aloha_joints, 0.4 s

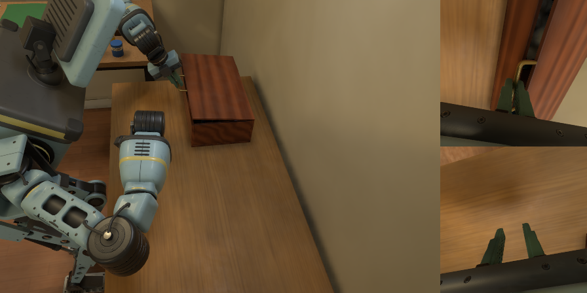R joints 135 49 -86 129 -76 95 -98, 391 -187 139, 0 0 -100, 1 100 0, 32. L joints 140 57 -96 130 74 -81 -16, 503 225 146, 49 -2 -87, 87 -1 49, 7. Torso joints 310. Base. Camera 407 -810 959, 18 64 -74, 98 -19 7
[2.436, 0.989, -1.669, 2.262, 1.289, -1.410, -0.281, 0.06, 2.361, 0.855, -1.506, 2.254, -1.322, 1.658, -1.714, 0.29, 0.310, 0.000, 0.000, 0.000]

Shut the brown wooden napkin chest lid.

[2.423, 0.991, -1.677, 2.265, 1.276, -1.409, -0.289, 0.04, 2.361, 0.854, -1.506, 2.255, -1.321, 1.658, -1.712, 0.29, 0.310, 0.000, 0.000, 0.000]
